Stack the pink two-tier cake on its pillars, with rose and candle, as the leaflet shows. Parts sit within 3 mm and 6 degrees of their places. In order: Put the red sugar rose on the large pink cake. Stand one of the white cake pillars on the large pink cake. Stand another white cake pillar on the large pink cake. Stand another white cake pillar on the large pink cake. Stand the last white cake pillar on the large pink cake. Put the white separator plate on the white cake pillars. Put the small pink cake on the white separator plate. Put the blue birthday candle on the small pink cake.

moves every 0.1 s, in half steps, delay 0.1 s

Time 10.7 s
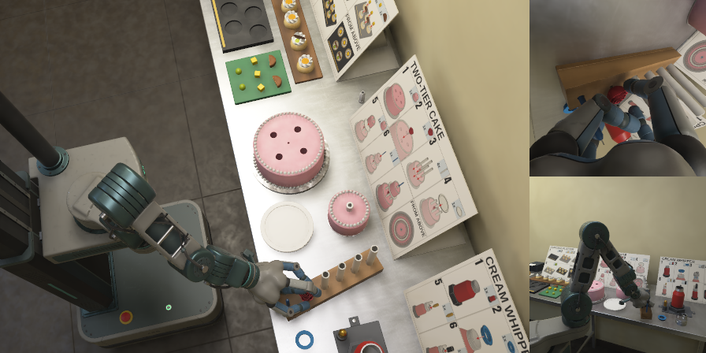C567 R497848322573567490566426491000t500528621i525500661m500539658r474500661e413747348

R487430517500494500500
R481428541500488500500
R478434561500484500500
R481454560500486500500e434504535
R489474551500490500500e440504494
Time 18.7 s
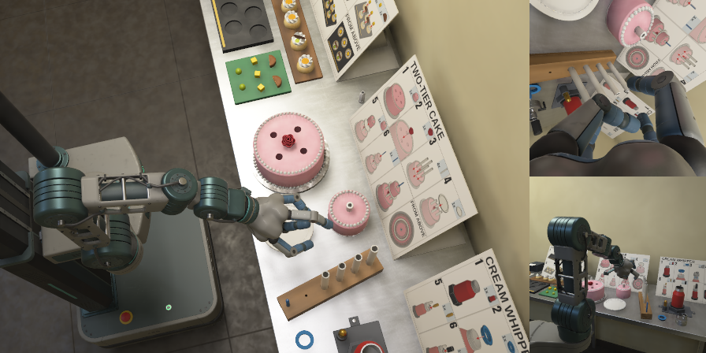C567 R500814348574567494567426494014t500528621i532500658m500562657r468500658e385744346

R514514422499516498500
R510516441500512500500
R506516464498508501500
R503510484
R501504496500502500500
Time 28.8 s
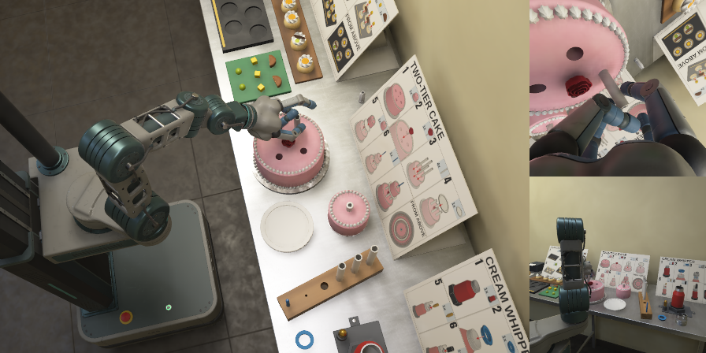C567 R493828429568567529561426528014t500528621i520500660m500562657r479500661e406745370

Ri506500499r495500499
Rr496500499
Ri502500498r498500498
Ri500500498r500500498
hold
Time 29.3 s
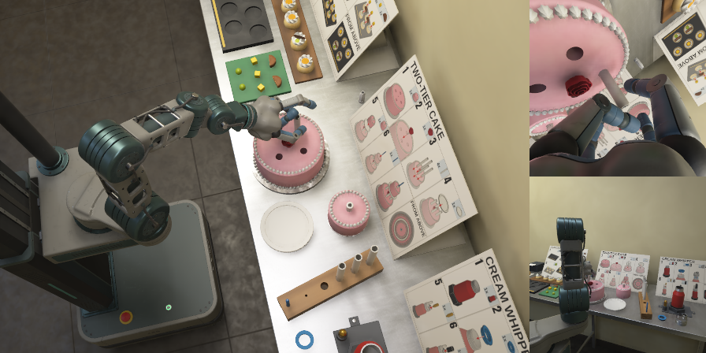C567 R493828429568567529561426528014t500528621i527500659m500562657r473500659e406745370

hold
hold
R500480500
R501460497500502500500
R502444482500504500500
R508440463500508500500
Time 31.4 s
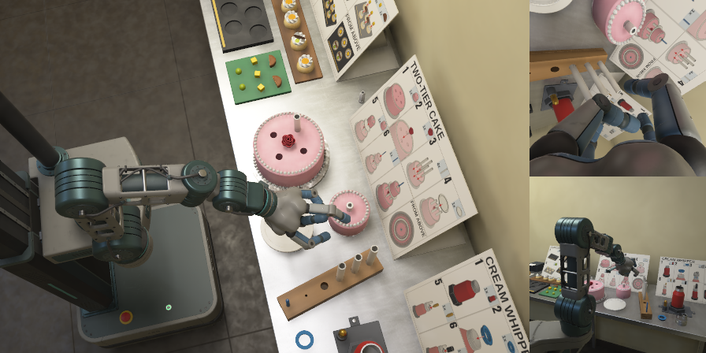C567 R510814352574567493566425494014t500528621i526500658m500562657r474500658e394744351

R517514417499516498500
R512518440500512500500
R507516461500508500500
R504510482
R501504496499502498500
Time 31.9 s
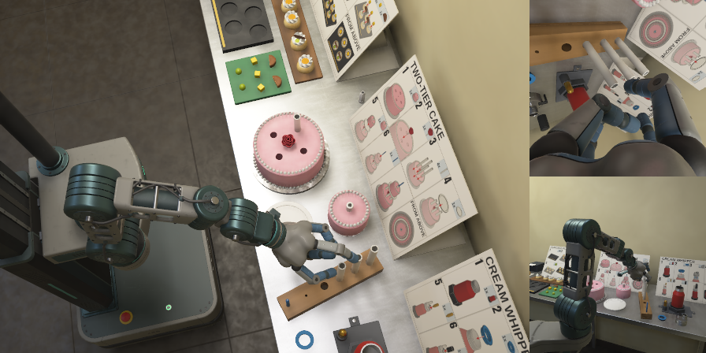C567 R513818334573566485565425486014t500528621i526500657m500562657r474500658e399745348

hold
hold
hold
hold
R512510498
R522522496
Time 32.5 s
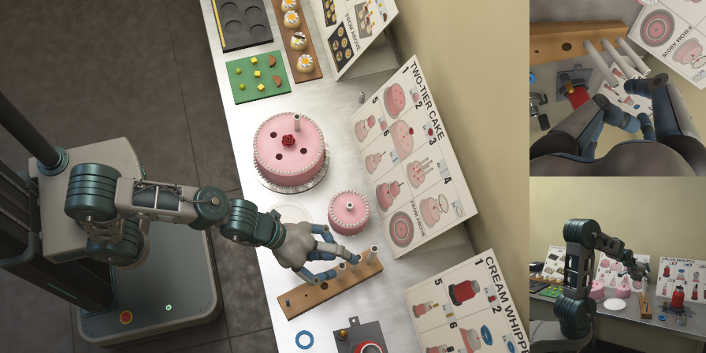C567 R513818334574566484564425486014t500528621i526500657m500562657r474500658e400745348

R524536496
R518542496
R510538498
R504530501
R500516500
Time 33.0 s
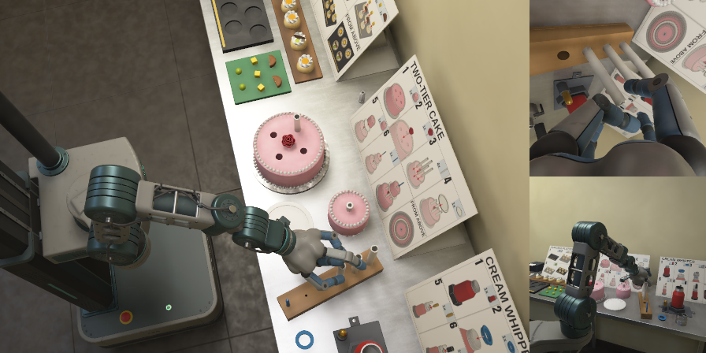C567 R518828333574566484564425486014t500528621i526500658m500562657r474500658e408747348

hold
hold
hold
Ri493500501r507500501
hold
Ri493500501r507500501
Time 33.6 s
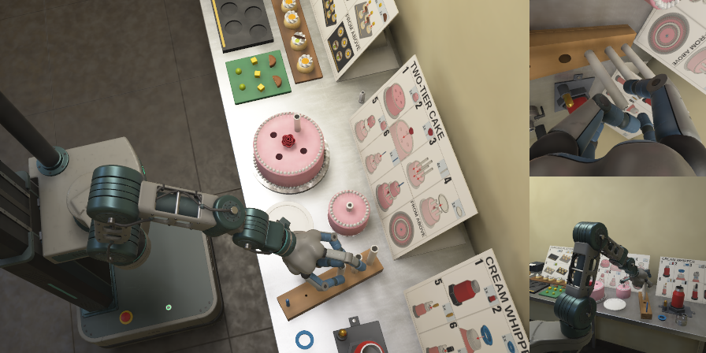C567 R518829333574566484564425486014t500528621i523500658m500562657r476500659e409747348

Ri493500500r507500500
Ri493500500r507500500
Ri492500499r509500499
Ri492500499r509500498
Ri491500498r511500496
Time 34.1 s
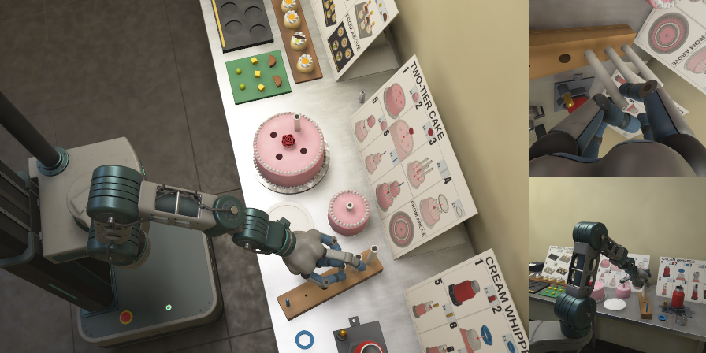C567 R518829333574566484564425486014t500528621i516500660m500562657r484500660e409747348

Ri490500497r511500496
hold
Ri489500496
hold
R500498500
R500480500
R500458500
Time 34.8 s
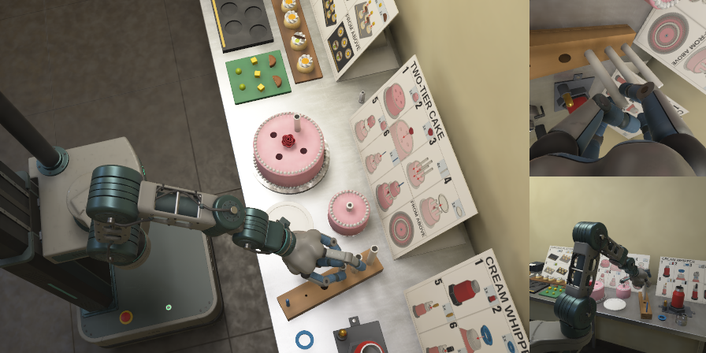C567 R518829333574566484564425486014t500528621i516500661m500562657r484500661e409747348

R498436505498496501500
R497422516498494501500
R491422539496488499500
R483428566494484500500
R478442585494482500500
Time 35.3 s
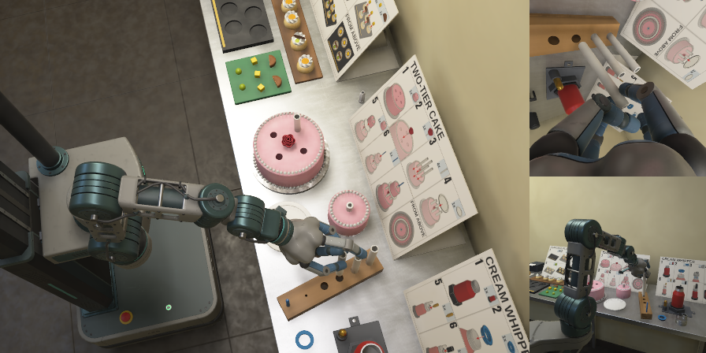C567 R517812337574566487565425491014t500528621i516500661m500562657r484500661e400745349

R476456596493480498500
R475468601491480499500
R474474603492482501500e480500503
R473482606494482500500
R474484603494482500500
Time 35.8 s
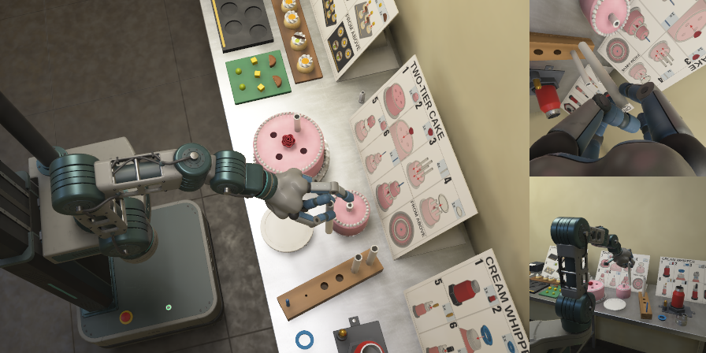C567 R510800363576565496565424508014t500528621i516500661m500562657r484500661e391744352

R474490605492480501500
R473494606492480501500
R472496604493482498500
R473498606493482498500
R475502607494482500500
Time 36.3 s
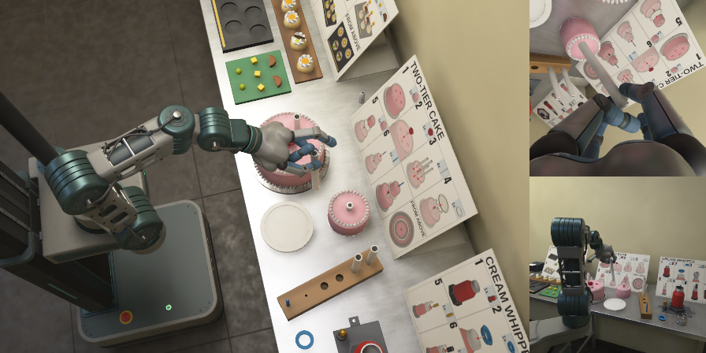C567 R502798392577564505561425524014t500528621i516500661m500562657r484500661e391745354

R474508605494482500500
R475520594494482500500
R479530578494484500500
R487536547496490499500
R495536517
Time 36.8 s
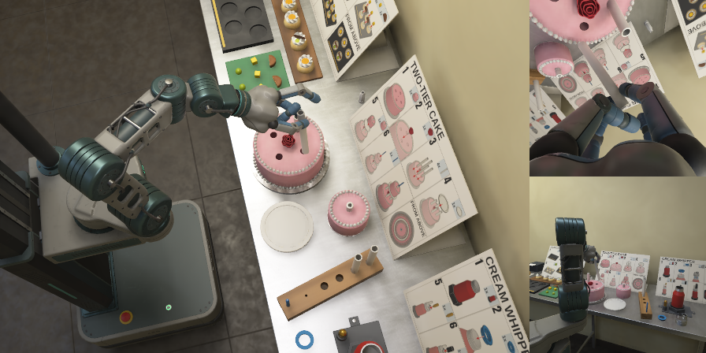C567 R495801418575564513556427539014t500528621i516500661m500562657r484500661e398745361

R500524500
hold
hold
hold
R497504499503500501500
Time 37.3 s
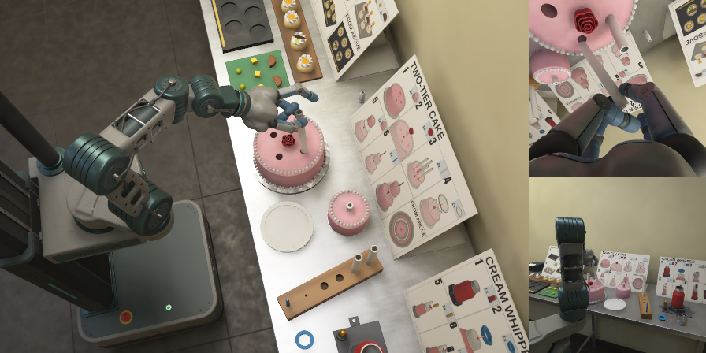C567 R495807420575564514555427540014t500528621i516500661m500562657r484500661e399744363

R496508499503500503500
R497510499503500503500
R500510500
R499508503
R498504505
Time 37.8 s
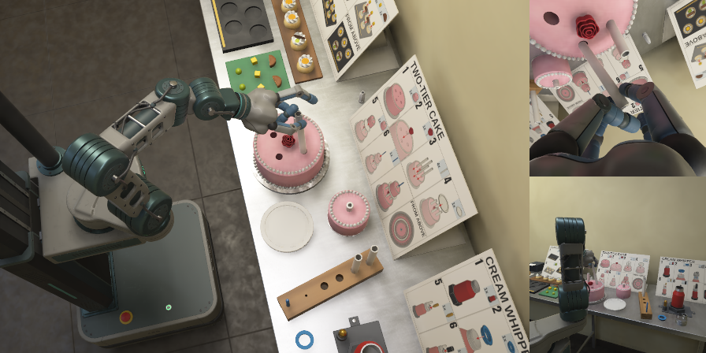C567 R494809420574565515556427539014t500528621i516500661m500562657r484500661e399744363

R498502505
R499502503503500501500
R503500490512500504500
R508498476520500508500
R511498466525500510500
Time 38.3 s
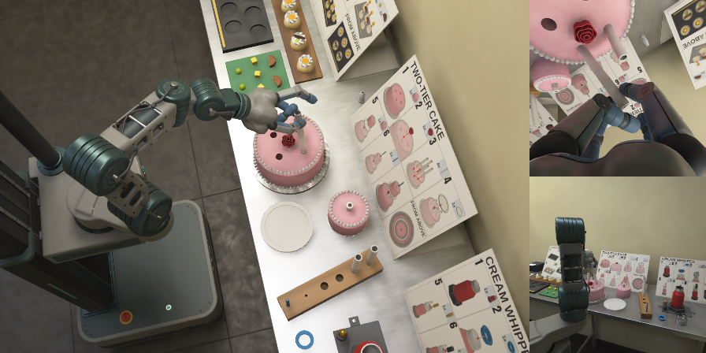C567 R494809421573566518557426536014t500528621i516500662m500562657r484500661e399744362

R512500468522500509500
R511502477517500506500
R507504485510498505500
hold
R499500498502500499500
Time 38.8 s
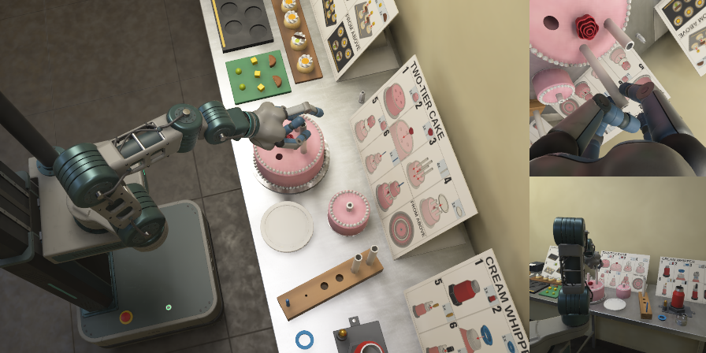C567 R497810414569567529563426523014t500528621i516500662m500562657r484500661e395744357

hold
R500500500
R502502499
R500514500
R500530500
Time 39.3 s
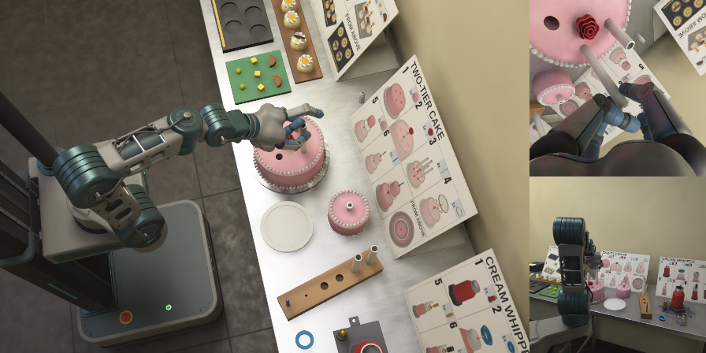C567 R497810414569566529562425523014t500528621i516500662m500562657r484500661e395744357

R500542500
R500548500
R499550498
R500548500
R500540500
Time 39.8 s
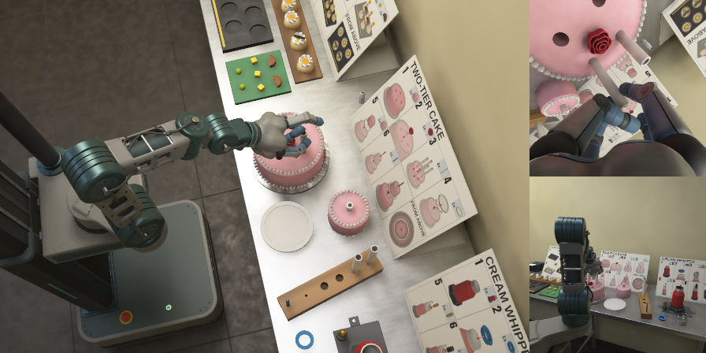C567 R497821414569566529563425523014t500528621i516500662m500562657r484500661e399744360

R499532498
R499516498
hold
hold
Ri507500500r493500500
hold
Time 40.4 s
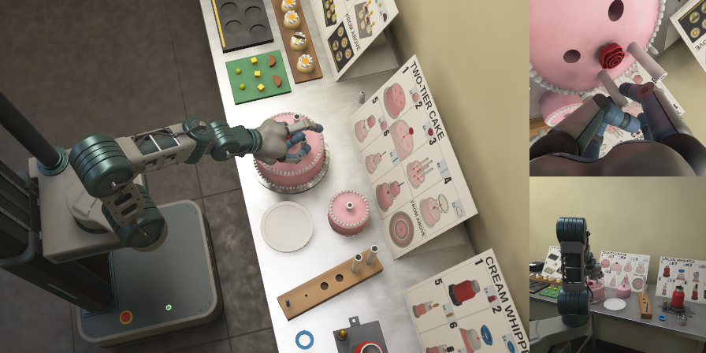C567 R497828413569566529562425523014t500528621i516500662m500562657r484500661e402744362

Ri507500500r493500500
Ri507500500r493500500
Ri507500499r494500499
Ri506500499r495500499
Ri503500499r497500499
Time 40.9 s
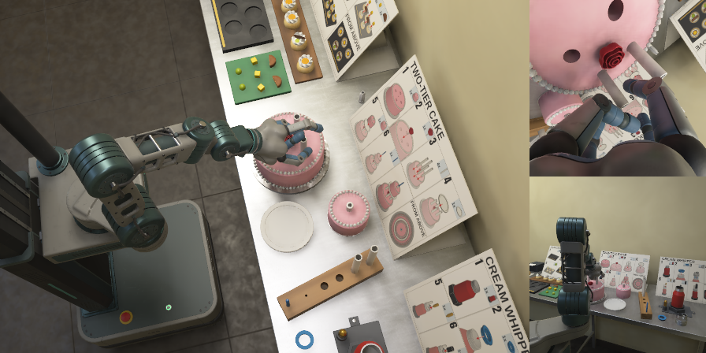C567 R497828413569566529562425523014t500528621i526500661m500562657r475500661e402744362

Ri500500498r500500498
Ri498500498r501500498
Ri498500498
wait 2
R500480500i500500499
R501458497
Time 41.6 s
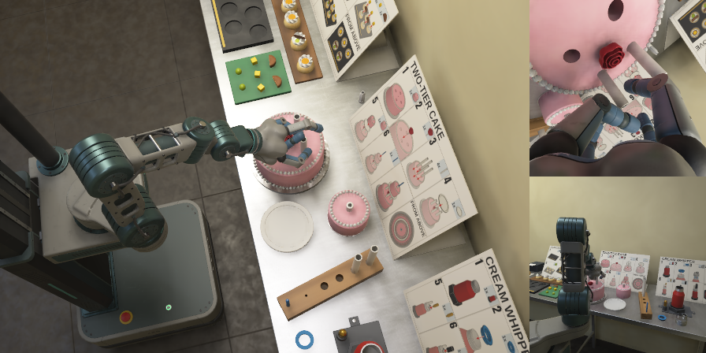C567 R497828413569566529563425523014t500528621i526500658m500562657r474500658e402744362

R506444481498504501500
R515440458498510501500
R523456430500516500500e482500473
R530476408500520500500
R533490398499520498500
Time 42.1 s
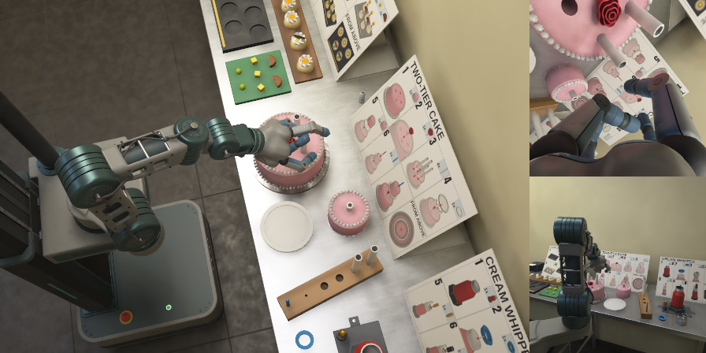C567 R501815402571567522564426517014t500528621i526500657m500562657r474500658e396744357

R536494402499520498500
R536496400499520498500
R535498398499522498500
R534500396498522501500
R533502398498522501500
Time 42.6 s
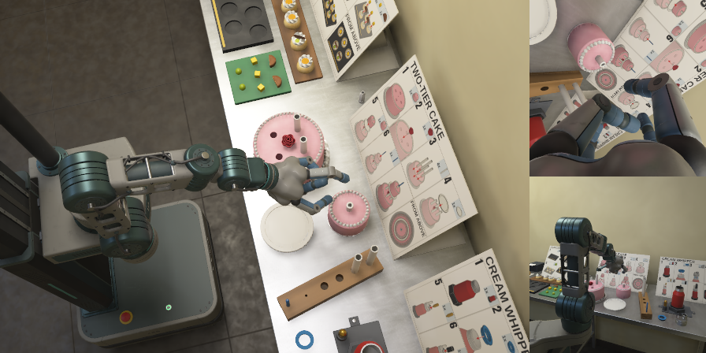C567 R511813374575566508566425505014t500528621i526500657m500562657r474500658e396744354

R533504398499522498500
R534506400499520498500
R533510405497520499500
R529514415497518499500
R522516437499514498500
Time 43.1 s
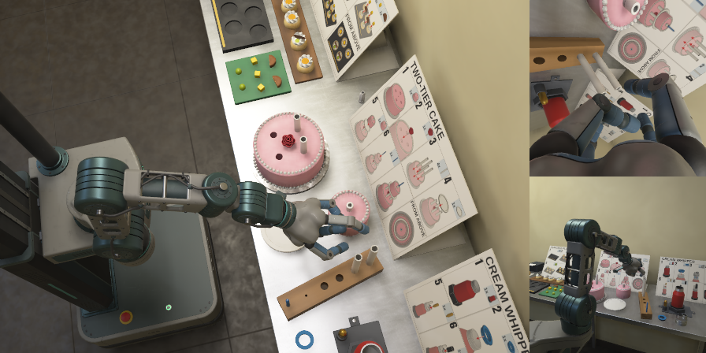C567 R520815346575566493566425493014t500528621i526500657m500562657r474500658e403745352

R513516459499510498500
R506510481
hold
hold
hold
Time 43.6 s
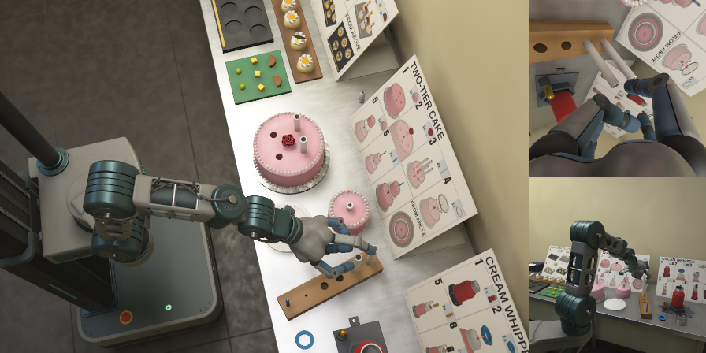C567 R522818338575565488565424490014t500528621i526500657m500562657r474500658e408746350

hold
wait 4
R511510500
R521522499
R525536497
R519542495
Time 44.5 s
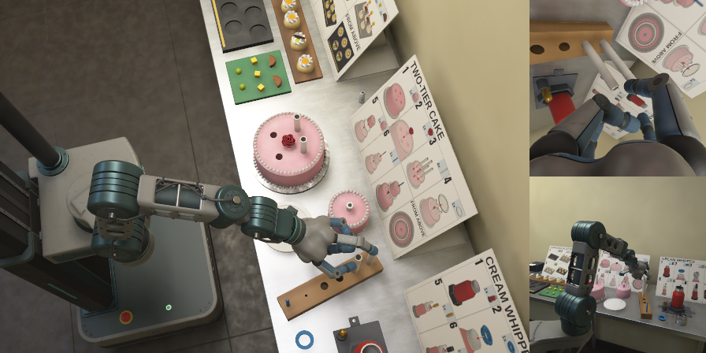C567 R525820339575566488565424490014t500528621i526500657m500562657r474500658e411747350

R512538498
R504530501
R498516501
R498504501
hold
